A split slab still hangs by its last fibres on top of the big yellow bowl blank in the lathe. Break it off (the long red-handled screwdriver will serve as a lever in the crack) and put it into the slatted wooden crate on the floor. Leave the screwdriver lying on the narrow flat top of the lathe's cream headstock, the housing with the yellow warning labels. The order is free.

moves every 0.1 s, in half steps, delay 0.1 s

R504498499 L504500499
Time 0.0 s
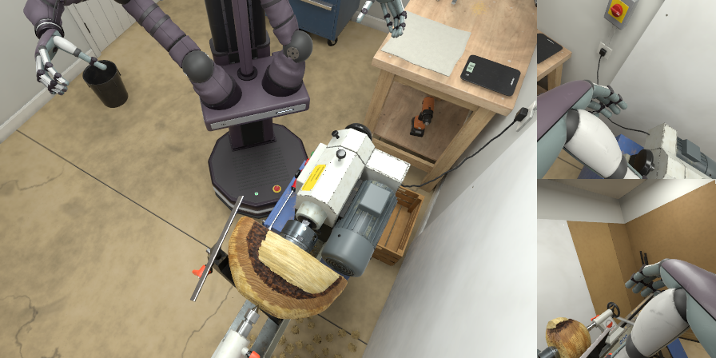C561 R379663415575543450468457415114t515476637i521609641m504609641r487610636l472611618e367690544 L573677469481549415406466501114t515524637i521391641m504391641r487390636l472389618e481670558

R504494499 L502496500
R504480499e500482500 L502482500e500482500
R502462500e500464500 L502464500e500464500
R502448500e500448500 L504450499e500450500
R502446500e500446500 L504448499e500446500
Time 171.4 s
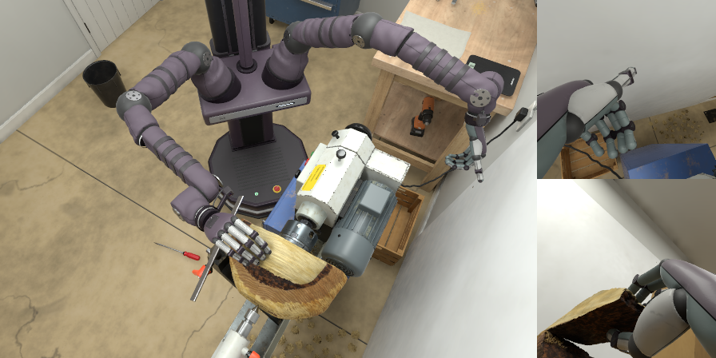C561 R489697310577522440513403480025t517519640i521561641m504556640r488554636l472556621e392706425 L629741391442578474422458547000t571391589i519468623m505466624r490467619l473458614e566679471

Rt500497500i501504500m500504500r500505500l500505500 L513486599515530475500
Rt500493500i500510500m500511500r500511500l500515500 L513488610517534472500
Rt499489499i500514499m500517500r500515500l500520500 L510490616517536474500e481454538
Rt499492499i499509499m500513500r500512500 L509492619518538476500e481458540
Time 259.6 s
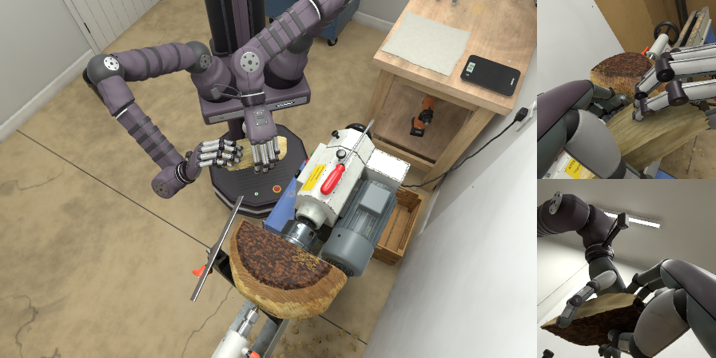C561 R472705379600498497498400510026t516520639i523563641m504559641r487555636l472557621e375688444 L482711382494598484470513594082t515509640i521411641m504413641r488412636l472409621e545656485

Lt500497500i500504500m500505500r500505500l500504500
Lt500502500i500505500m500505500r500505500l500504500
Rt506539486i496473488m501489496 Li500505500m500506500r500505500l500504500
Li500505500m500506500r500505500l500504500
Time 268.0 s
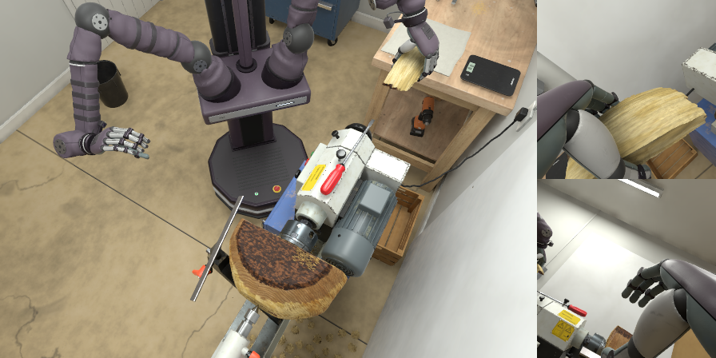C561 R402716393592534479533406490074t515498640i521586641m504587640r487587636l472590621e367670476 L603706450490600501423492564047t515498641i521430640m504443638r487439635l472429621e539647546

L609576536506480501500
L599586536506480501500i499511498m500501499
L586590536506482501500
L574586533506484501500r500499500l501503500
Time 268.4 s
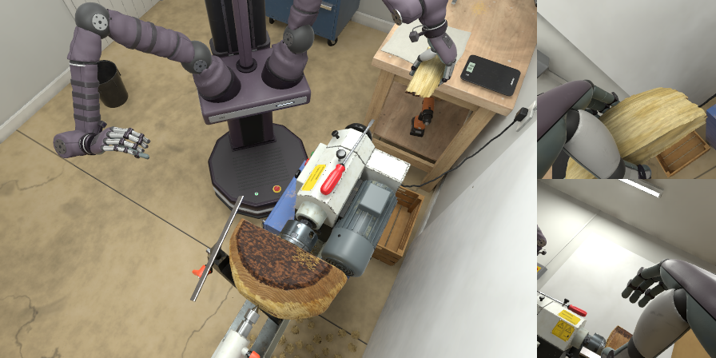C561 R402716393592534479533406490074t515498640i521586641m504587640r487587636l472590621e367670476 L620720456488599505417488554046t515498641i520431640m504443638r487440635l472429621e545647538

L558572527504488501500i500512498m500499501
L545556520504490499500
L527532513i500511498m500501500r500501500
hold
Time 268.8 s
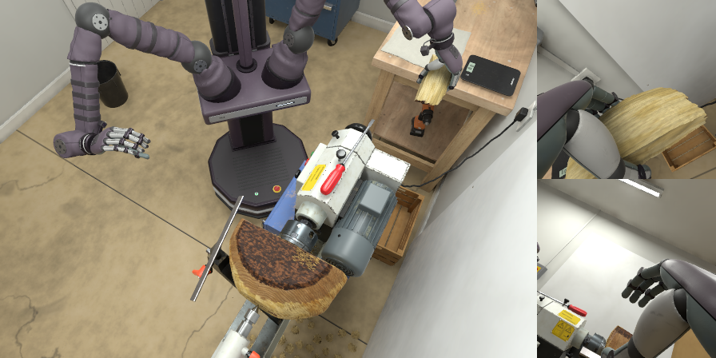C561 R402716393592534479533406490074t515498640i521586641m504587640r487587636l472590621e367670476 L629731460487599507413486548047t515498641i521431640m504443638r487439635l472429621e550648533

hold
Li499512498m500499501r500499500
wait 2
Li500511499m500501499r500501500
hold
R498498502 L498500500
Li499513497m500499501r500499500
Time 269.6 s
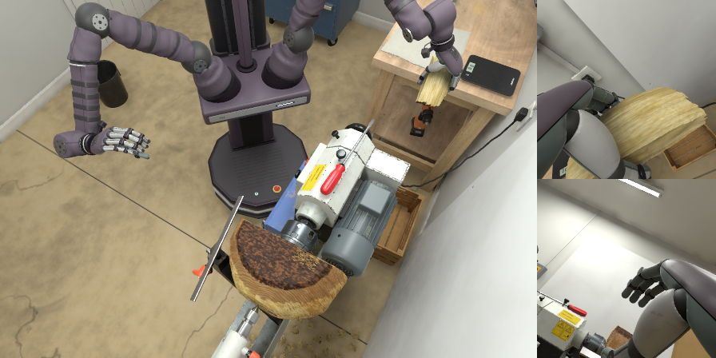C561 R402716393592534479533406490074t515498640i521586641m504587640r487587636l472590621e367670476 L629731460488599507413486548047t515498641i521430641m504443638r487440635l473429621e550648533

L498500500
Lt501484500i499512497m500501499
hold
Li500510498r500501500
hold
R500500502
R500504502 L500502502
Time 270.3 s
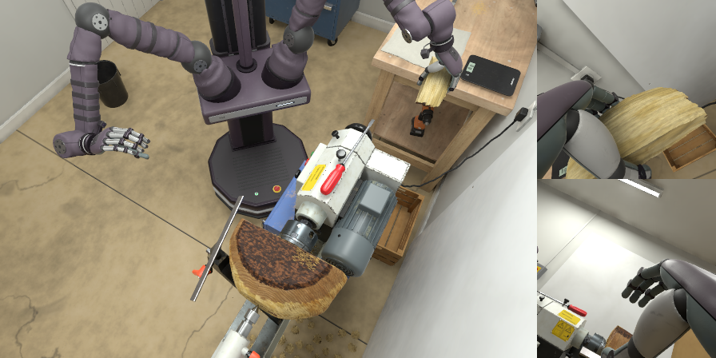C561 R402716393592534479533406490074t515498640i521586641m504587640r487587636l472590621e367670476 L629732460488599507413486548046t516498641i521431640m504444637r487440635l473430621e550648533

R498510502e496514501 L500508502r500499500e500510500
R498518502e498522500 L498518502e498520500
R498526502e498532500 L499526504e498530500
R500534502e500538500 L498532502e498536500
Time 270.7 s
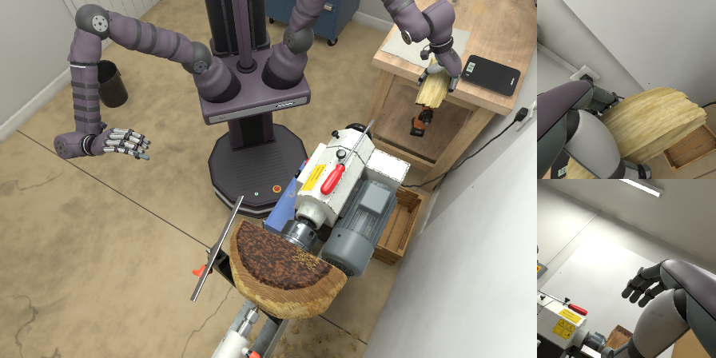C561 R402718393592534479533406490074t515498640i521586641m504587640r487587636l472590621e367674476 L629734460488599507413486548046t516498641i521431640m504444637r487439635l473430621e550651533

R500542502e500544500 L501540504r500501500e500544500
R500548502e500550498 L500548502e500550500
R501556504e498554498 L500554502e502552500
R501560504e495556497 L500558502e502552498
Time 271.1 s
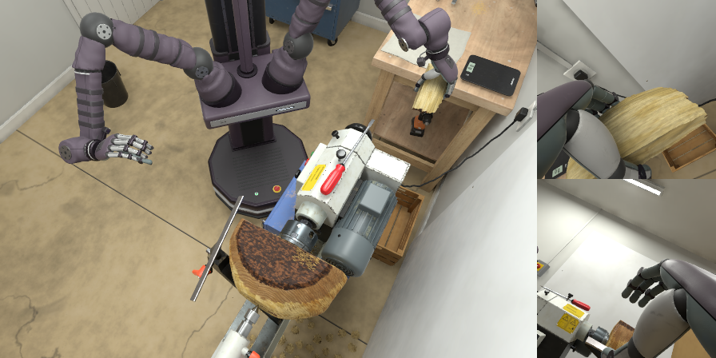C561 R402726393592534479533406490074t515498640i521586641m504587640r487587636l472590621e367682476 L629742460488599507413486548046t516498641i521431640m504444637r487440635l473430621e550659533

R498558502e495556497 L500558502e502552498
R498554502e498556498 L500556502i499510499r500499500l500503499e500552500
R500550502e500554500 L500550502e500552500
R500550502e500552500 L500548502e500552500
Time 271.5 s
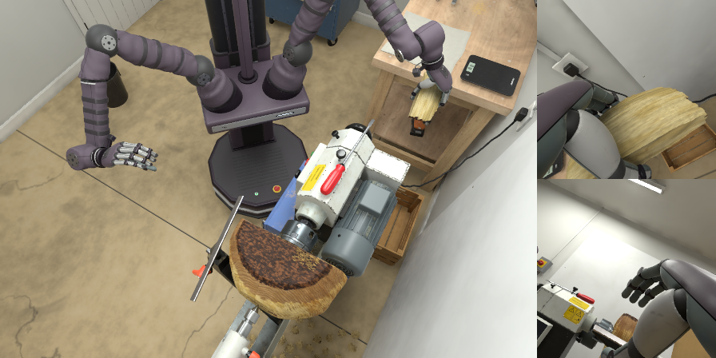C561 R402736393592534479533406490074t515498640i521586641m504587640r487587636l472590621e366692475 L629753460488599507413486548046t516498641i521431640m504444637r487439635l472430620e550668533

R500550502e500552498 L500548502e500552500
R500550502e500552498 L500550502e500552500
R500548502e500552500 L500548502e498552502
R500550502e500552500 L501548504i500512498r500501500l500502500e498552500
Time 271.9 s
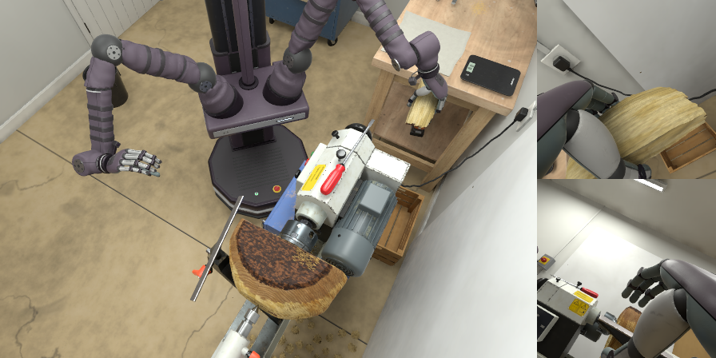C561 R402745393592534479533406490074t515498640i521586641m504587640r487587636l472590621e366701475 L629762460488599507413486548046t516498641i521430640m504444637r487439635l472430620e550677532

R498552502e500554500 L500550502e500552500
R498550502e500552500 L498550502e500552500
R498548502e500552500 L498548502e500552502
R501546504e502550500 L500546502e498552502
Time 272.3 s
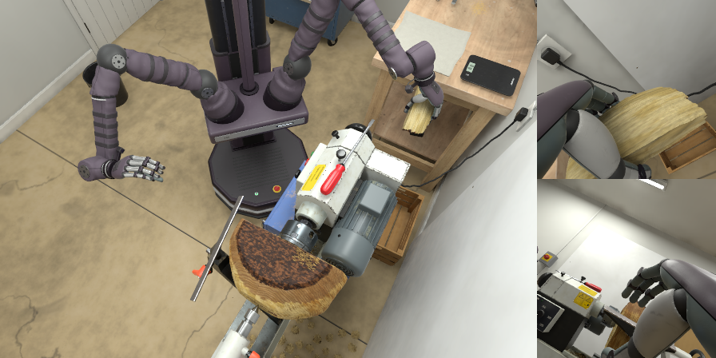C561 R402755393592534479533406490074t515498640i521586641m504587640r487587636l472590621e366710475 L629771460488599507413486548046t516498641i521431640m504444637r487440635l472430620e550686533

R501550504e500552500 L500550502r500499500e500552500
R500552502e500552498 L500550502e500552500
R500552502e500552498 L500550502e500552500
R500548502e500552498 L500546502e498552500
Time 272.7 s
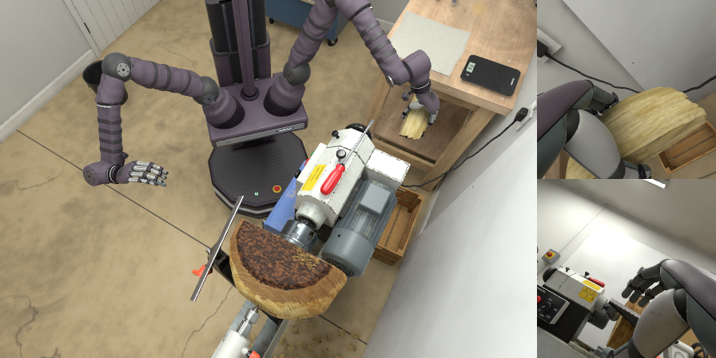C561 R402764393592534479533406490074t515498640i521586641m504587640r487587636l472590621e366719475 L629780460488599507413486548046t516498641i521431640m504444637r487439635l472430620e550695533

R500550502e500554500 L500550502e500552500
R500550502e500554500 L500550502r500501500e500552500
R498550502e500554500 L500550502e500552500
R498552502e500554498 L498550502e500552500
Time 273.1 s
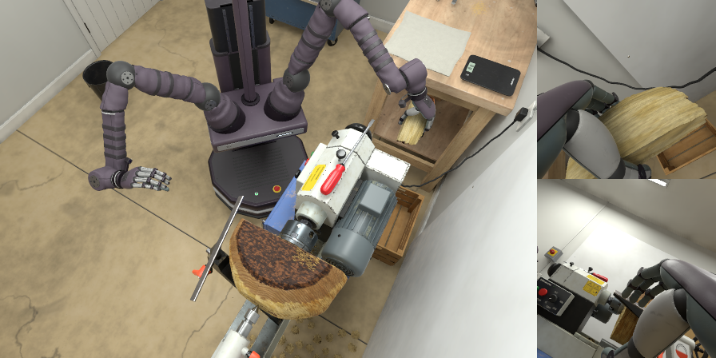C561 R402772393592534479533406490074t515498640i521586641m504587640r487587636l472590621e366728475 L629789460488599507413486548046t516498641i521431640m504444637r487439635l472430620e550704533

R500550502e500552498 L498548502e500552500
R500548502e500552500 L500546502e500552502
R500550502e500552500 L500548502t500485501r500499500e500552500
R500552502e500552500 L500550502e500552500
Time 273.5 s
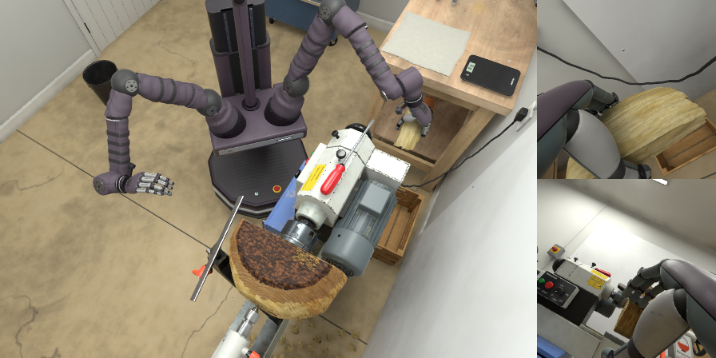C561 R402781393592534479533406490074t515498640i521586641m504587640r487587636l472590621e366737475 L629797460488599507413486548046t516498641i521431640m504444637r487440635l472430620e550713533

R500552502e500554498 L500552502e500552500
R500552502e500554498 L500550502e500552500
R500550502e500552500 L500550502t500484500m500499501r500501500l501503500e500552500
R498548502e500552500 L500548502e500552500
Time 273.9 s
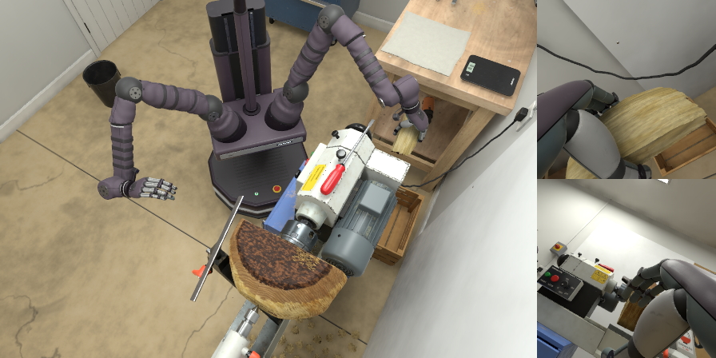C561 R402791393592534479533406490074t515498640i521586641m504587640r487587636l472590621e366746475 L629807460488599507413486548047t515499641i521431640m504444637r487439635l472430620e550722533

R498548502e500552500 L500548502e500552500
R500550502e500552500 L500548502m500501500r500499500l500503500e500552500
R500550502e500552500 L498548500e500552500
R500550502e500552500 L498548500e500552500
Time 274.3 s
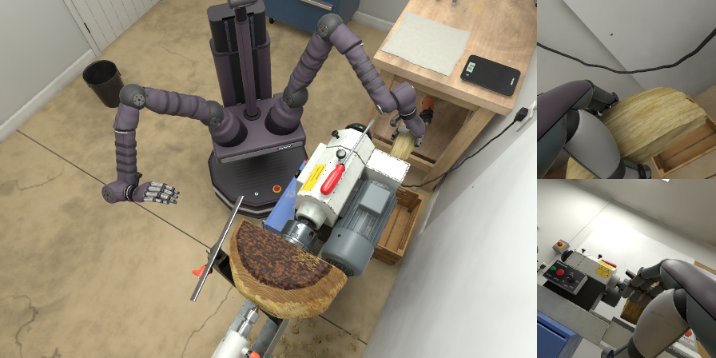C561 R402800393592534479533406490074t515498640i521586641m504587640r487587636l472590621e366755475 L629816460488599507413486548046t515498641i521431640m504443638r487439635l473429620e550731533

R500550502e500552500 L500548502m500499500r500501500e500552500
R500550502e500552498 L500550502e500552500
R500548502e502550500 L500548502m500501499e500552500
R500542502e502548502 L500542502e498552502
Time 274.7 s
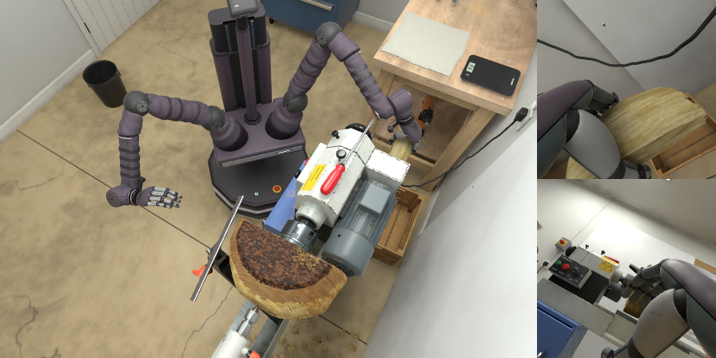C561 R402809393592534479533406490074t515498640i521586641m504587640r487587636l472590621e366764475 L629825460488599507413486548047t515498641i521431640m504443638r487440635l473429620e550740533

R500534502e504544501 L500534502r500499500e496548503
R498526502e502534502 L500524502m500499500e498538502
R498520502e502524500 L500518502e498524500
Le500512500
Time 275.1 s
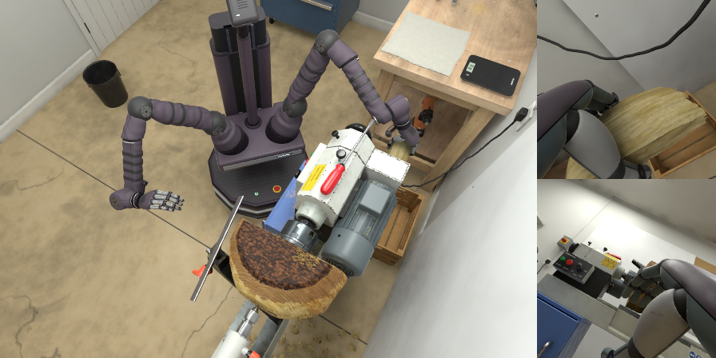C561 R402815393592534479533406490074t515498640i521586641m504587640r487587636l472590621e367770476 L629831460488599507413486548046t515498641i521431640m504443638r487439635l473429620e550747533

L500504502
hold
hold
hold
hold
